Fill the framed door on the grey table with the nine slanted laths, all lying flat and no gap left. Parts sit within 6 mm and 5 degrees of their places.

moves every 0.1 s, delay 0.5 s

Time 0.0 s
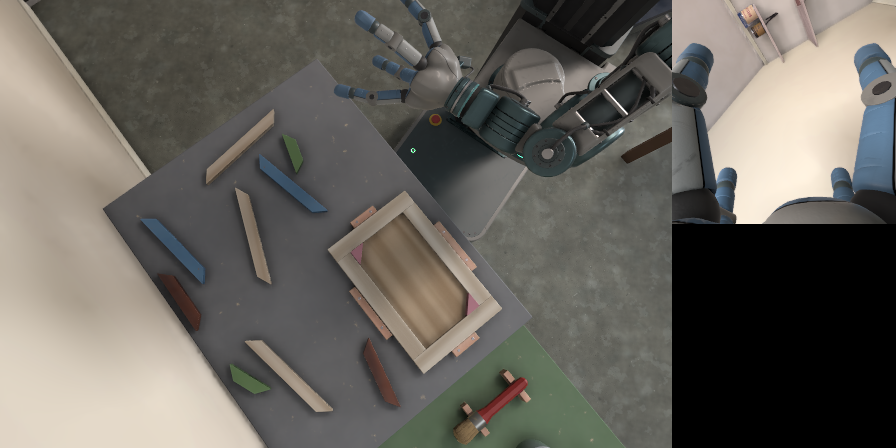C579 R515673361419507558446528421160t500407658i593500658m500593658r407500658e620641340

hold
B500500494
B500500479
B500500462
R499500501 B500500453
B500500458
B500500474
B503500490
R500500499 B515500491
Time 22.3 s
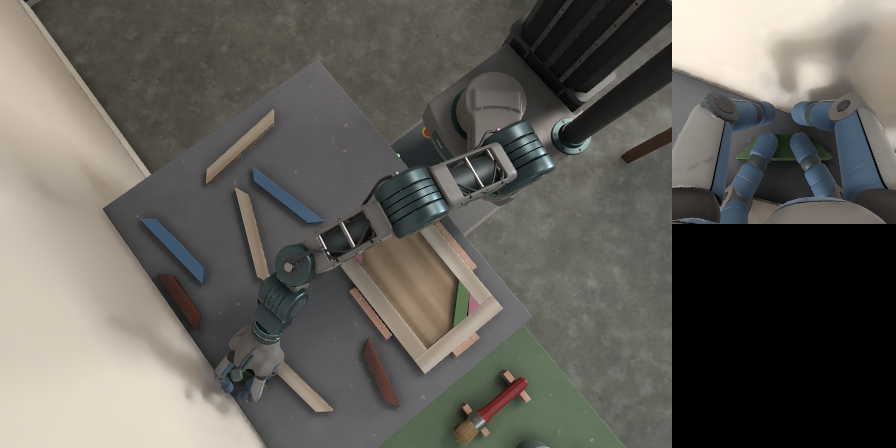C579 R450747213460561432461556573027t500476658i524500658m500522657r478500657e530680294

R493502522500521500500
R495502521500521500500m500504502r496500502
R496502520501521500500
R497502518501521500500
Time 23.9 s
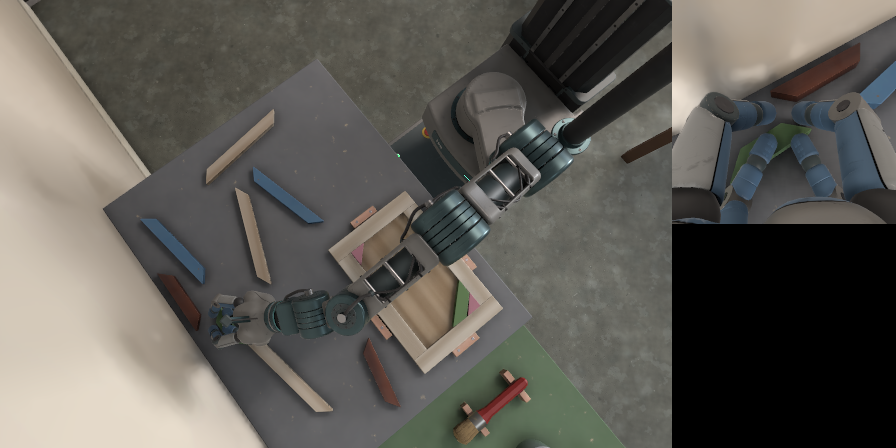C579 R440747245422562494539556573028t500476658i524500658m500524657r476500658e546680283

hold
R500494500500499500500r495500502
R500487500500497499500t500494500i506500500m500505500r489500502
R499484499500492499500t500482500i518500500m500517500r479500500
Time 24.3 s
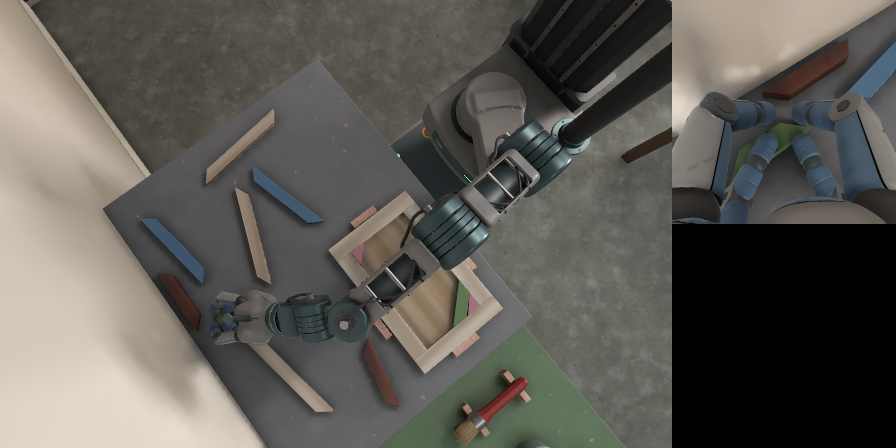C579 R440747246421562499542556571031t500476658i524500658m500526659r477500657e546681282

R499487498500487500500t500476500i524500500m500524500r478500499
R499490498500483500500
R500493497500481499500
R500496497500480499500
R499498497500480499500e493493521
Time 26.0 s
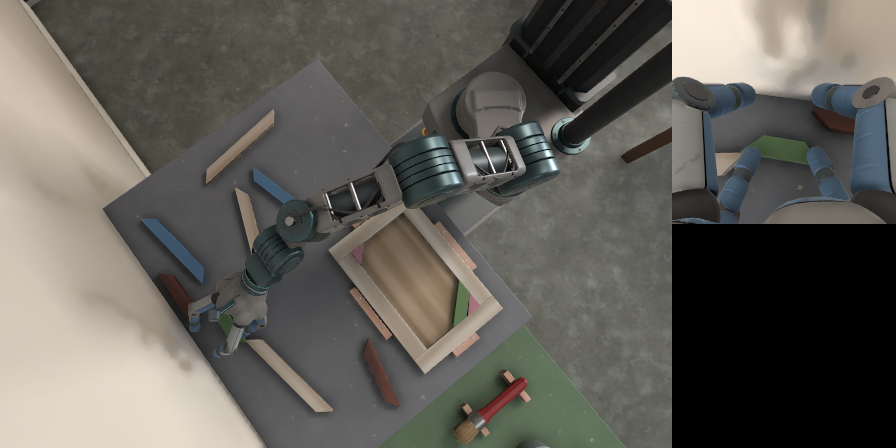C579 R440740240449565443478554581078t500451658i548500658m500549658r451500658e534671305

R499500498500481499500
R499501498500483499500
R500501497500486500500
R500501498500489500500
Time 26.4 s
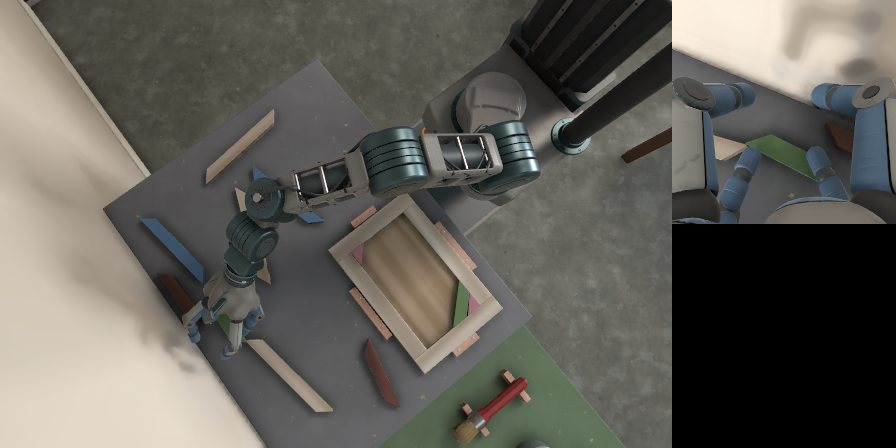C579 R441740238468566432455553572078t500451658i548500658m500549658r451500658e521676309

R500501499500492500500
R500501500500495500500
hold
R500500500
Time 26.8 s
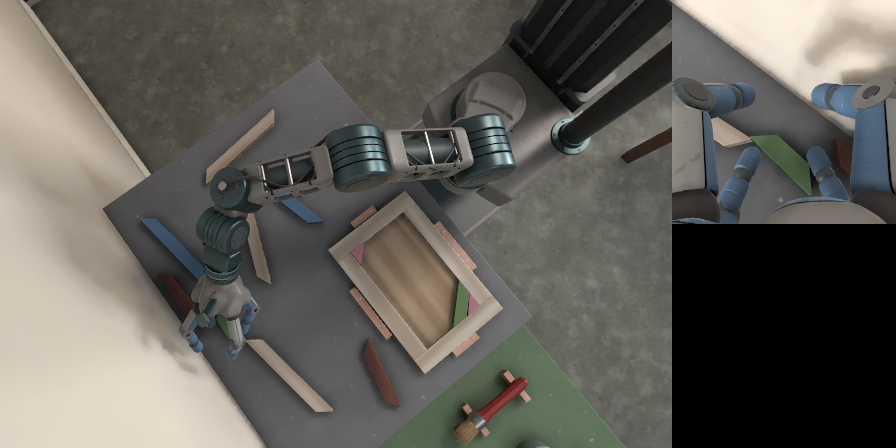C579 R441740237488567427438553558078t500451658i548500658m500549658r451500658e507682313

hold
hold
hold
R500506500500499499500
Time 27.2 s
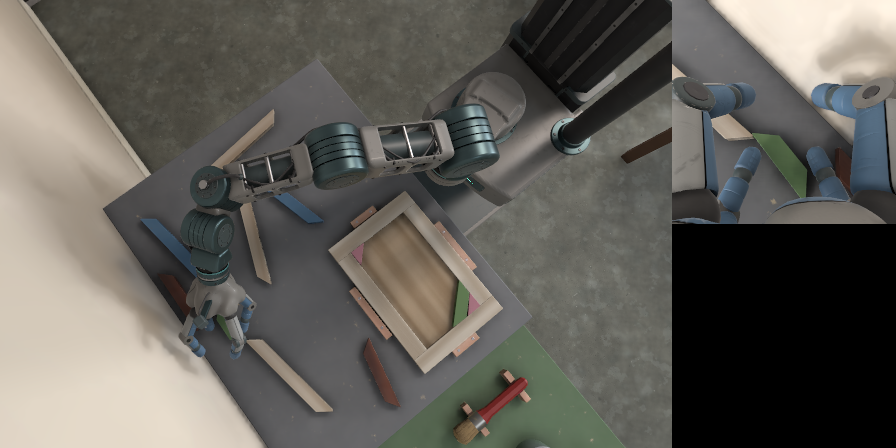C579 R441740236497567426431552550078t500451658i548500658m500549658r451500658e500686315

R500513500
R499515501
R500512501t500501500i499500500m500499500r501500500
R502508503t500504499i493500499m500493499r507500499
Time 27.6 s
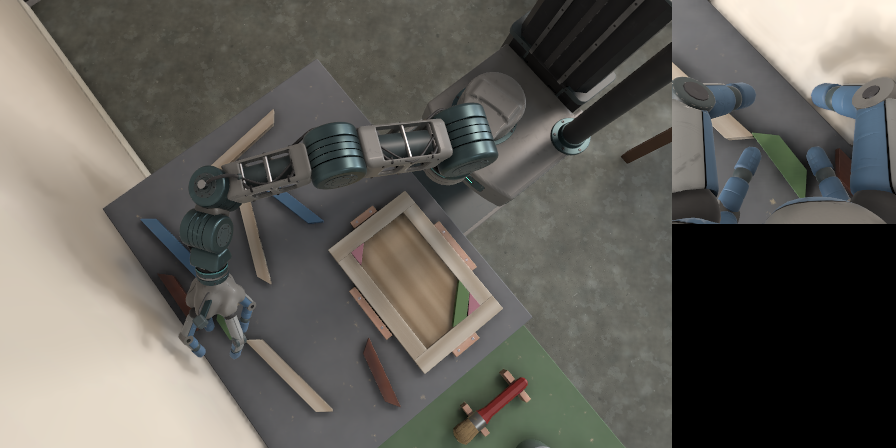C579 R441740236497567426431552550078t500451658i548500658m500549658r451500658e499686316

R503505507t500505500i496500500m500496500r505500500
R506502510t500503499i495500499m500495499r505500499e508498502
R507502514t500504500i498500500m500497500r503500500
R508502514t500502499i496500499m500496499r504500499
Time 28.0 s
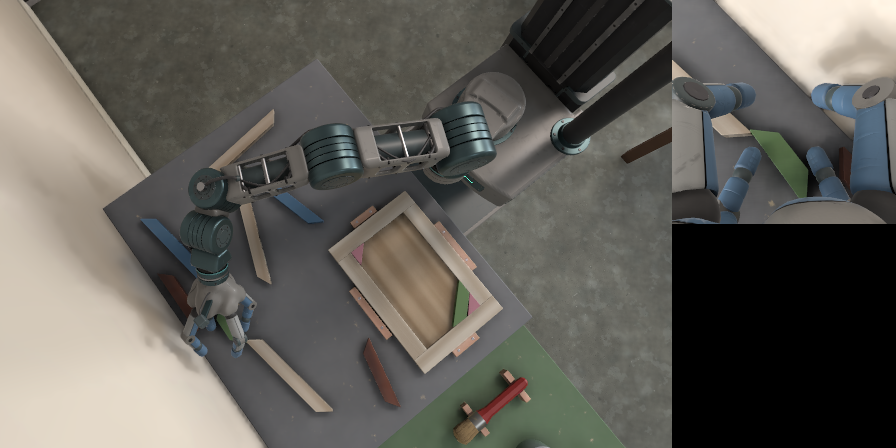C579 R441745236499567426431553549078t500451658i548500658m500549658r451500658e498689316

R507502514t500505499i492500498m500492498r508500498
R506502512t500500501i499500500m500499500r501500500
R505501510t500503500i496500499m500496499r504500499
R503500507t500502501i499500501m500499501r501500501
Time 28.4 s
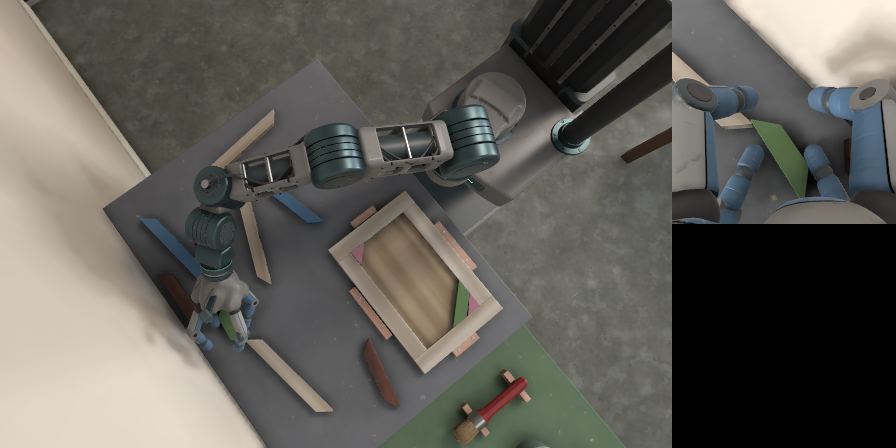C579 R443747240498567426431553549069t500456657i543500657m500544657r456500657e501688317

R502501505t500501500i501500501m500501501r499500501
R502501503t500503500i496500500m500496500r504500500
Rt500502500i500500501m500499501r501500501
Ri496500499m500497499r503500499
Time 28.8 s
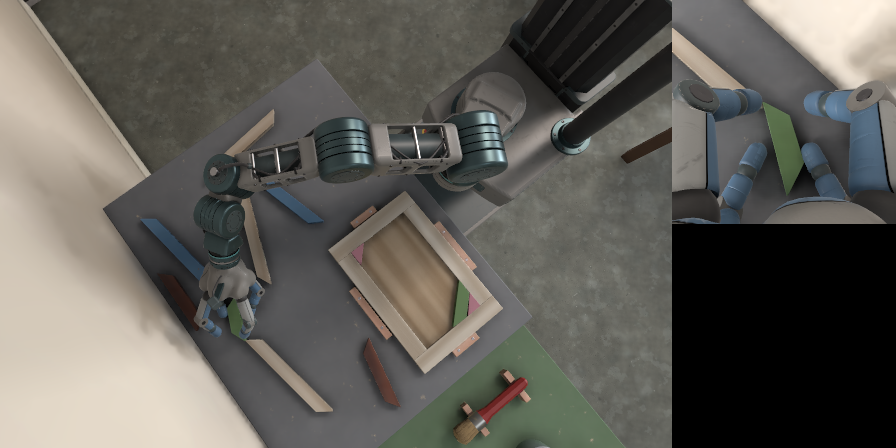C579 R445748245498567426431553549060t500459656i538500656m500539656r461500656e503686318

R499500500t500499501i501500501m500501501r499500501
Rt500500501
hold
R500501497499497500500t500502500i498500500m500498500r502500500
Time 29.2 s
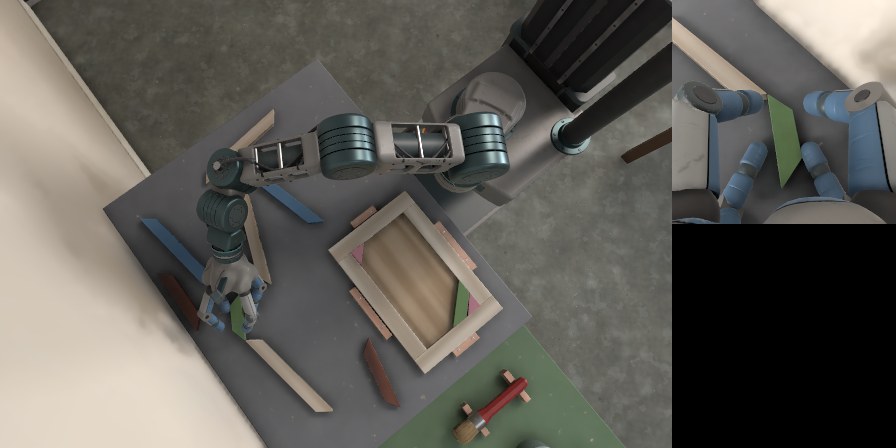C579 R447748247498567426431553549059t500460657i538500657m500538657r462500657e504685319

R499502491497491500500t500506498i492500498m500492498r508500498
R499504491496490500500t500506500i489500500m500489500r511500500
Rt500505500i495500500m500495500r505500500
R501501499t500504501i497500501m500497501r503500501
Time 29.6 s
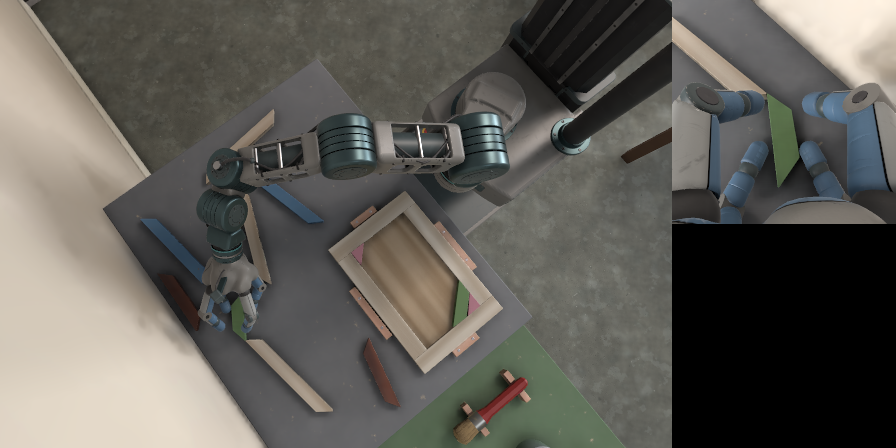C579 R446748247498567426431553549057t500461658i537500657m500537657r463500657e504685319

Rt500505500i497500500m500502500r498500500
Rt500501499i498500499m500498499r502500499
Rt500503498i494500498m500493498r507500498
Rt500505497i491500496m500488496r512500496
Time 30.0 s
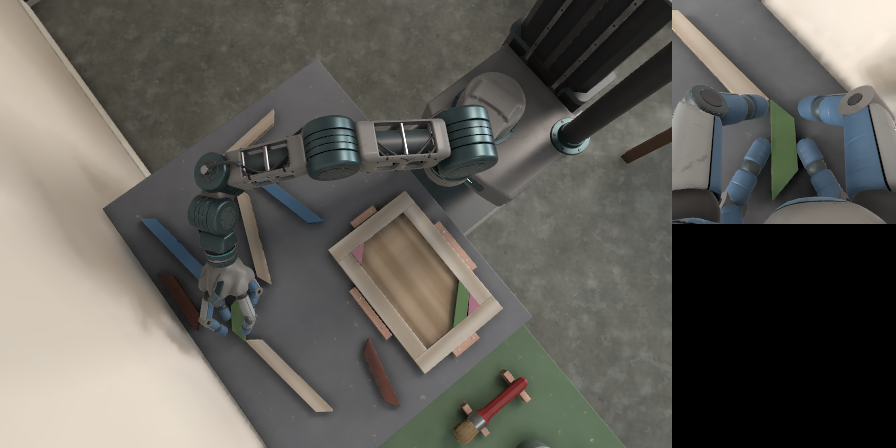C579 R446749244506564424426555540044t500468658i529500657m500530657r470500657e497690321

Rt500506498i490500496m500487496r513500496
hold
hold
R500491500m500489495r511500495
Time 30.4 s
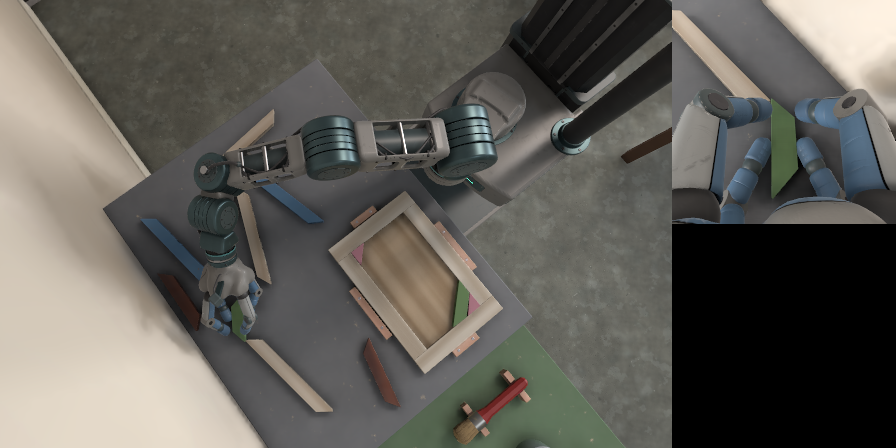C579 R446749244506564423426555540040t500471657i527500657m500530657r470500657e497690321

R502481501
R510472505e513481501
R520468509500501500500e525475500
R534472513500503500500m500489496r511500496
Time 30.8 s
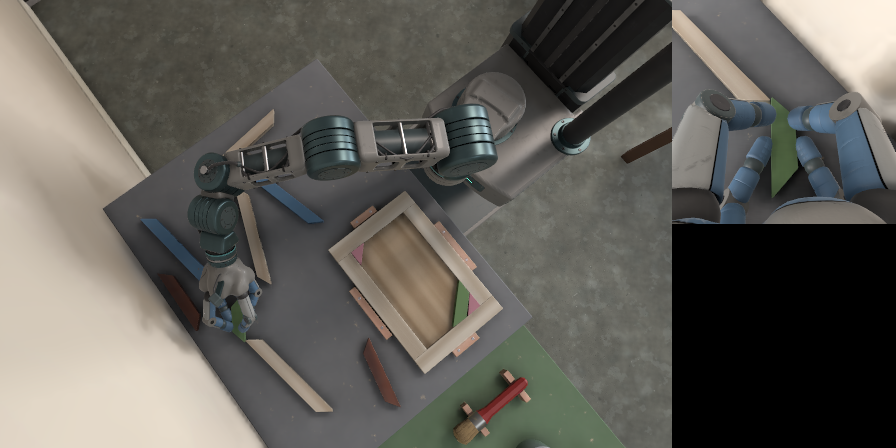C579 R446750244506564423426555540033t500477655i518500653m500528657r472500657e497691321

R545480517500504500500
R552488520500504500500
R553494522501503500500
R552498522501503499500
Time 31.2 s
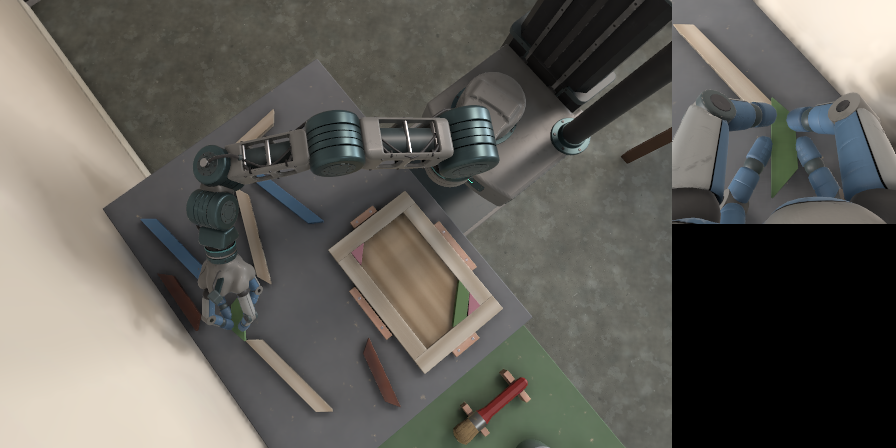C579 R449741246506564423426555540032t500477655i517500653m500528657r472500657e499686321

R552500521501504499500e554478508
R553501522501504499500e555481510
R554500522501503500500
R552501522500504500500
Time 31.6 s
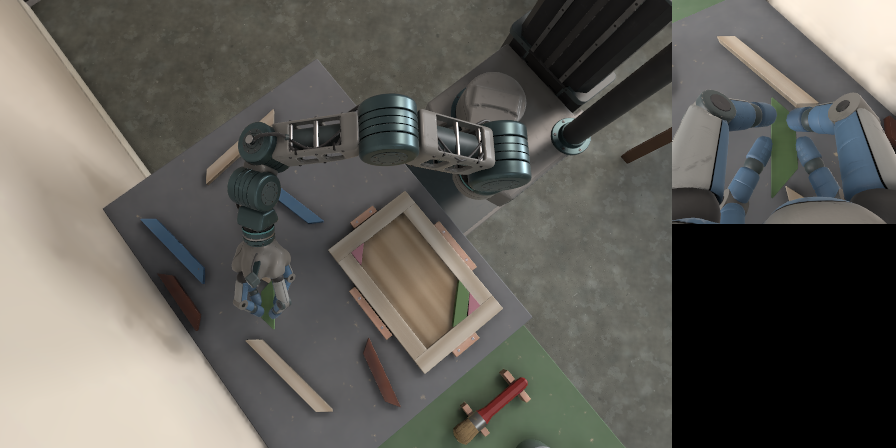C579 R468733253501563423429554544032t500477655i517500653m500528657r472500657e520672322

R552502521501504499500
R552504521501504499500
R551507521501503499500e538478507
R547513520501503499500e527480503
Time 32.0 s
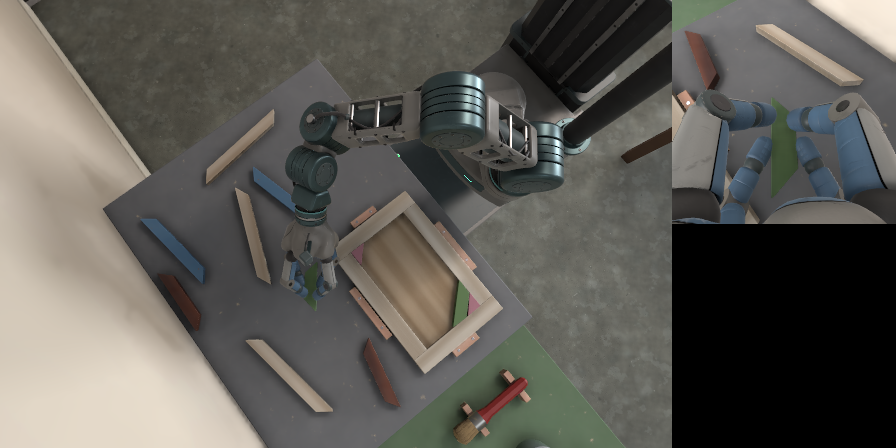C579 R492733264496564423432554549032t500477655i517500653m500528657r472500657e550660327

R540519516501503499500e517486502
R528524511e503496503
R515526506
R505523503
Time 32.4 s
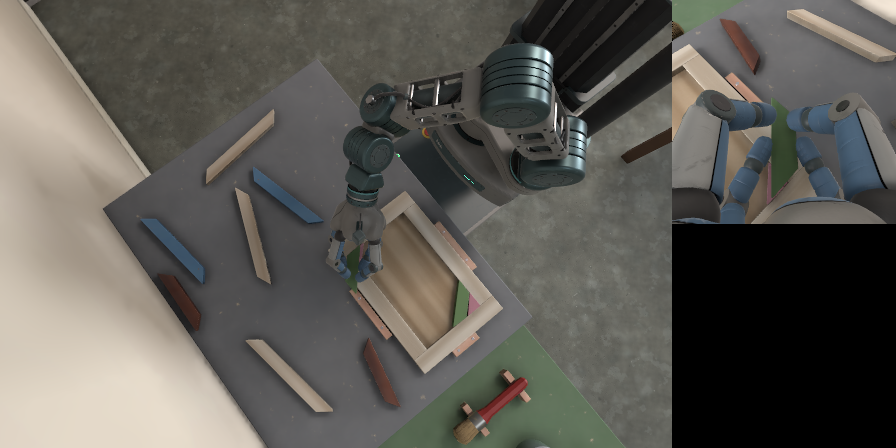C579 R514734273491564423435555553032t500477655i517500653m500528657r472500657e569651332

R502515501
R500507500500500500500t500498500i504500501m500493497r507500497
R500501500501500501500t500492502i512500504m500501500r499500500
R501496499503500507500t500488503i518500505m500507501r493500501
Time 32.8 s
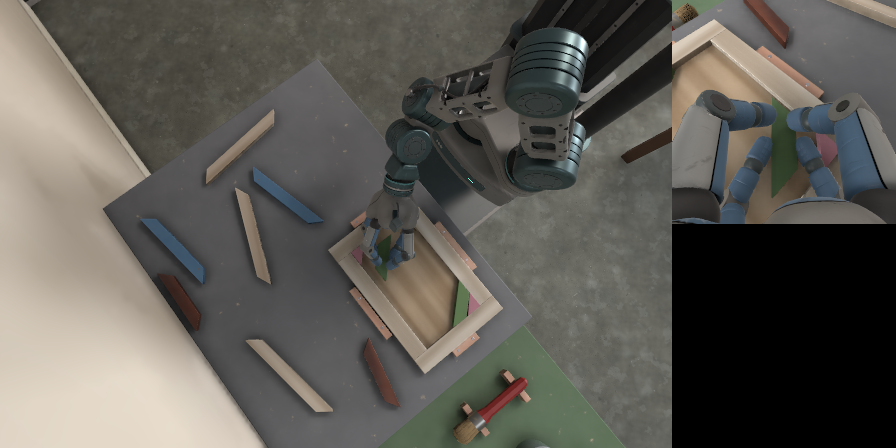C579 R526742278489564424437555555032t500477655i517500653m500528657r472500657e573647333

R503494497505501514500i516500504m500508501r492500501
R503494496506501518500t500494501m500507500r493500500
R500495497507501518500m500504500r496500500
R494496499504500511500m500501500r499500500
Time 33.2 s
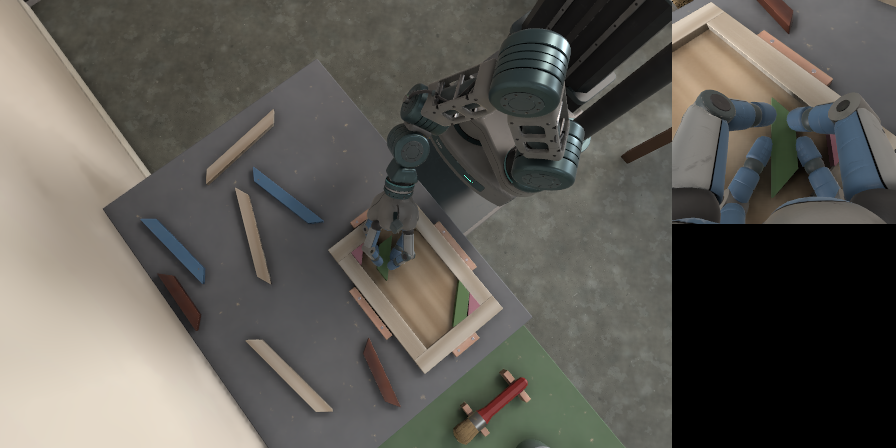C579 R527748279489564424437555555034t500476655i519500653m500528657r472500657e569650334

R490498500502500504500
R486500501m500499500
R487500502
R489500502
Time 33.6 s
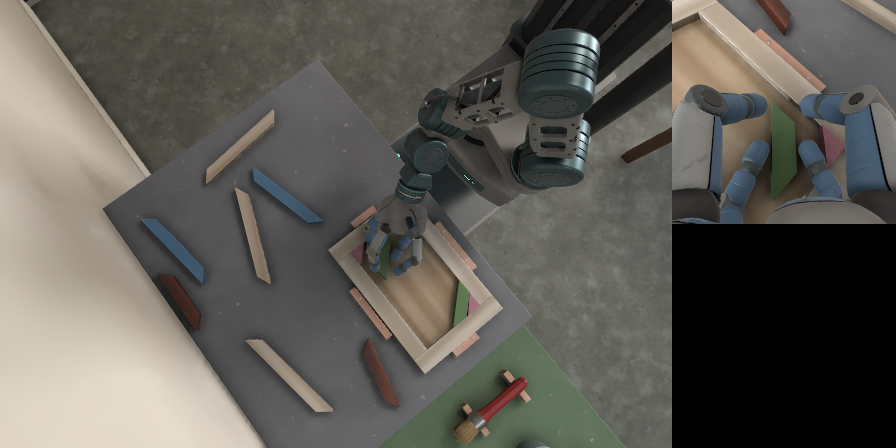C579 R527745278475566429428537559052t500465658i535500658m500536658r464500658e577647332

R490500501
R494500500
R496500500
hold
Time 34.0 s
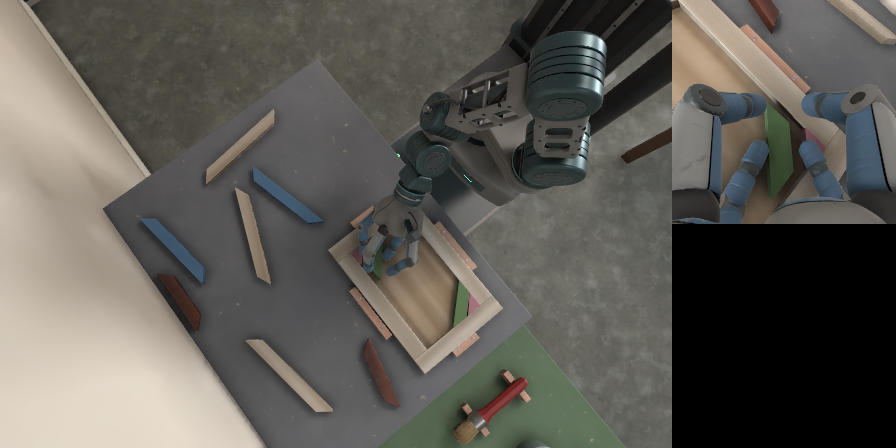C579 R523745278471566431426530560053t500464657i536500658m500536658r464500658e579646331

hold
hold
R501500494r501500500
R502500488
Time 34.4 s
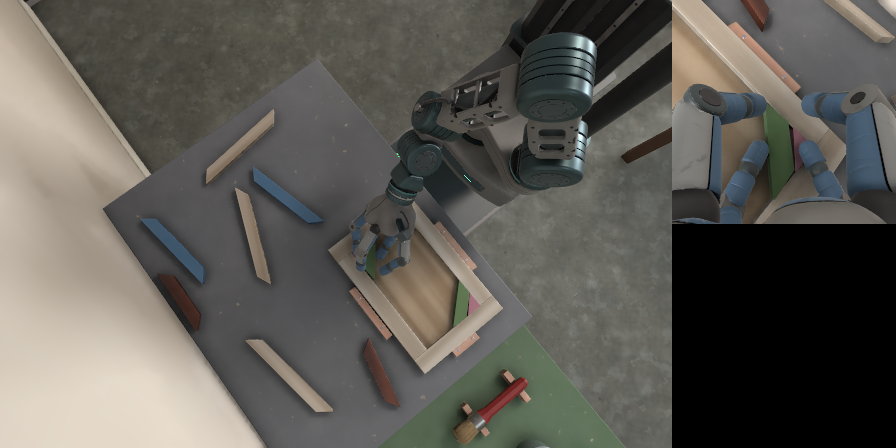C579 R519745278471566431426530560053t500464657i536500658m500536658r464500658e576647331

R501500485
R498500487
R496500493
R495500500
R496499504
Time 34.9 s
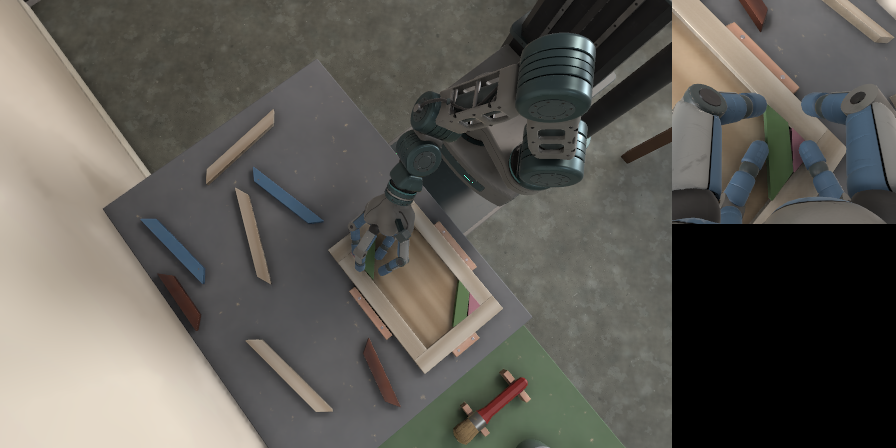C579 R519745277471566431426530560053t500464657i536500658m500536658r463500658e576647330

R498499505
R499500503
hold
hold
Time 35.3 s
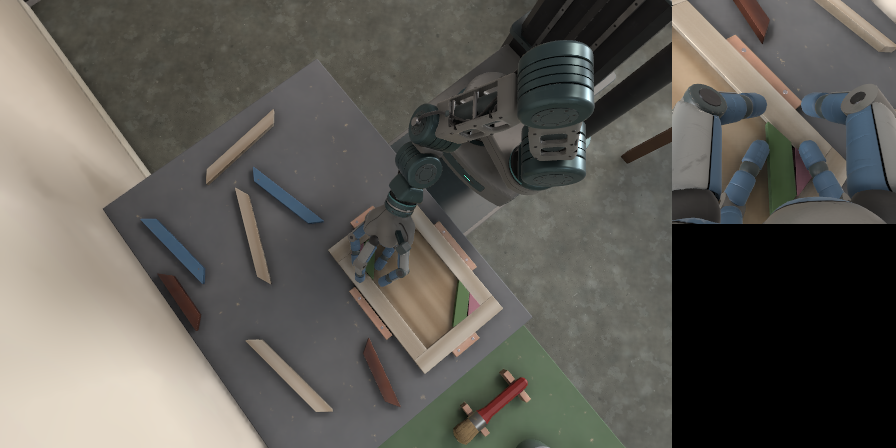C579 R519745272471566431426530560053t500464657i536500658m500536658r464500658e576647328

hold
Rr500500499
R501500500
R502499500
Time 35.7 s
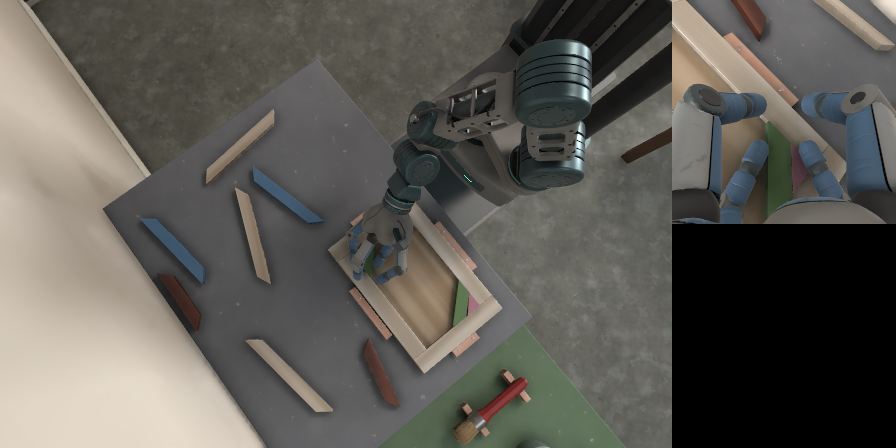C579 R518745273471566431426530560053t500464657i536500658m500536658r464500658e575647329

R503495500
R502489500
R502484493499498499500r500500501
R502481481498494498500
R502483468497490496500
